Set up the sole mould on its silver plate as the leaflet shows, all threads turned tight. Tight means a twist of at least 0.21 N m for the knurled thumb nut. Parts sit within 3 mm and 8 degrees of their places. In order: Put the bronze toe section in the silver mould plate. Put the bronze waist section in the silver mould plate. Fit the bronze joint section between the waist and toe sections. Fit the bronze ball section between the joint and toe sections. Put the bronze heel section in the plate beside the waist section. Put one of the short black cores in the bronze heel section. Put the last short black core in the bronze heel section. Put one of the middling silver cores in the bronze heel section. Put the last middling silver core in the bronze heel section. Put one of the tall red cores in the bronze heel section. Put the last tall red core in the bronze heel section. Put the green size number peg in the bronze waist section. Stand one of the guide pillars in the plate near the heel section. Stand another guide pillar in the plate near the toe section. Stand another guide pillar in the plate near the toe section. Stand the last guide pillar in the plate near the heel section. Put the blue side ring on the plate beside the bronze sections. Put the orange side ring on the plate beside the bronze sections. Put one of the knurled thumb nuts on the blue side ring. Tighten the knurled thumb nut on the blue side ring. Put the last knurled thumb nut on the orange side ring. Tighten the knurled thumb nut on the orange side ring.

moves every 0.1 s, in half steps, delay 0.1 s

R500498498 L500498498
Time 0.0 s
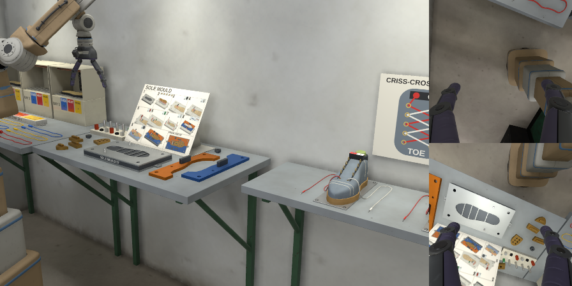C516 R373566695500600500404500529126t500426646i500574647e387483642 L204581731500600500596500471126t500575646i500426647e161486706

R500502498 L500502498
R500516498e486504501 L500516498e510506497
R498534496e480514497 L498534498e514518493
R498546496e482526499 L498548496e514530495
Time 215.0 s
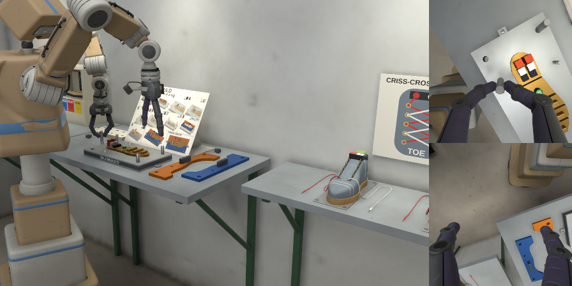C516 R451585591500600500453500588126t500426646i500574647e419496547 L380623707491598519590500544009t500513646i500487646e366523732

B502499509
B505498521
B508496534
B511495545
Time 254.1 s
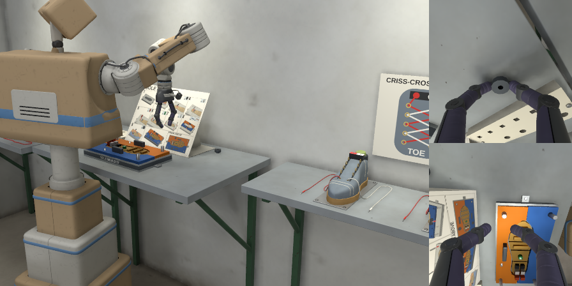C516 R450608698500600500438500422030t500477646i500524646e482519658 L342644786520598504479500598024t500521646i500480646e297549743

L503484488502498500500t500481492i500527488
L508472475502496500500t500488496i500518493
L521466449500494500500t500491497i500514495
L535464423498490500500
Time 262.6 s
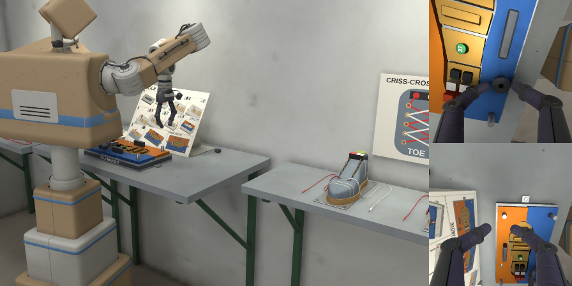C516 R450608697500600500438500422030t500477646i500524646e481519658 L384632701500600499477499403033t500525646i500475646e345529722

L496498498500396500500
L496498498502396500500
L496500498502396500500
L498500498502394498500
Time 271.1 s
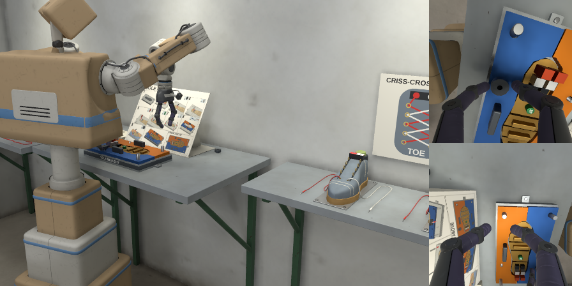C516 R450608697500600500438500422030t500477646i500524646e481519658 L384633701500600500524500597034t500526646i500475646e344540727

L498496500500386498500e500492498
L496498500500392498500
L496498498500430500500
L498498498500474500500
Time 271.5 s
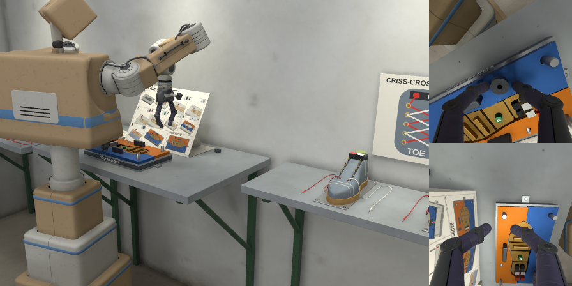C516 R450608697500600500438500422030t500477646i500524646e481519658 L384633701500600500449500586034t500526646i500475646e344539727

L498498498500496500500
hold
Lt500495500i500504500
hold
hold
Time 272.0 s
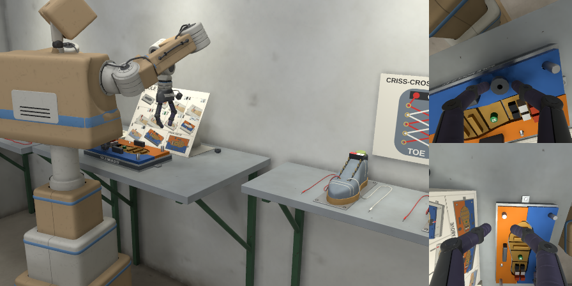C516 R450608697500600500438500422030t500477646i500524646e481519658 L384633701500600500445500583031t500524646i500476646e344540727

Lt500495500i500504500
Li500499500
Lt500499500i500501500
Lt500493497i500512496
Lt500485493i500525490
L498498498500508500500t500479490i500532485
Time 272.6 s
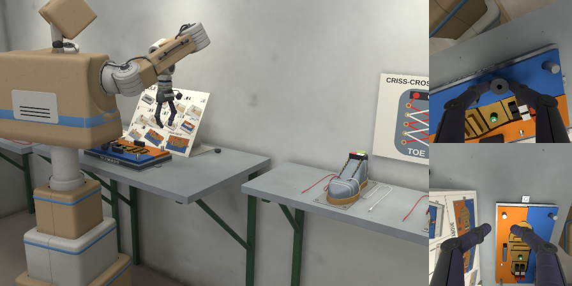C516 R450608697500600500438500422030t500477646i500524646e481519658 L384633701500600500445500583024t500519646i500479646e344540727

L498498498500546500500t500480491i500530486
L498496498500588500500i500530486
L496496498500610500500
L496496498500616500500e503476492
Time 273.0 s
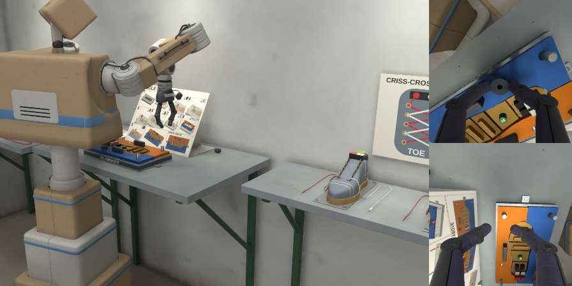C516 R450608697500600500438500422030t500477646i500524646e481519658 L384633701500600500474500597022t500518645i500480646e344539726

L496496500500616500500
L496496500500616500500
L496496500502614500500
L496496500502614500500e505474486
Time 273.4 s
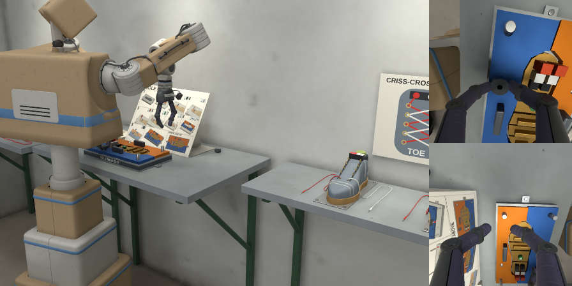C516 R450608697500600500438500422030t500477646i500524646e481519658 L384633701500600500562500578022t500518645i500480646e345533724

L496496500500616500500
L494496500500618502500
L494496502500616502500
L496496502500616500500
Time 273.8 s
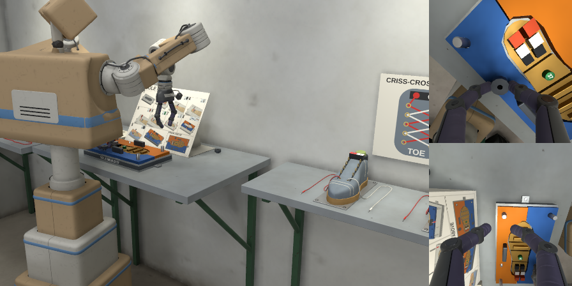C516 R450608697500600500438500422030t500477646i500524646e481519658 L384633700500600500599500517021t500519645i500480646e346530722

L496496502500614500500e500494498
L496496502502618500500e500502502
L496496502502616500500
L496496502500616500500e498500502
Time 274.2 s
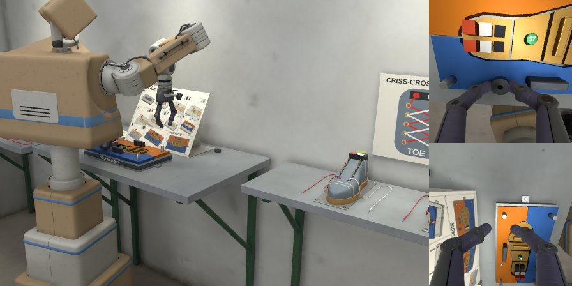C516 R450608697500600500438500422030t500477646i500524646e481519658 L384633700500600499578500438021t500519645i500481646e346528721

L496496502500616500500e498502502
L498496504500608500500e498502502
L498496502502570500500
L498496502502526500500
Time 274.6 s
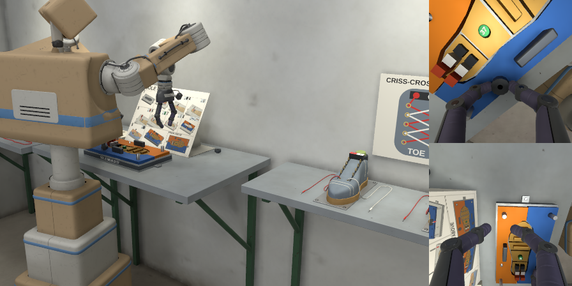C516 R450608697500600500438500422030t500477646i500524646e481519658 L384633700500600499508499400021t500519645i500481646e346528721

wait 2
Lt500484494i500522491
Lt500495498i500508497
Lt500501500i500499500
Lt500503500i500497500
Lt500503500i500496500
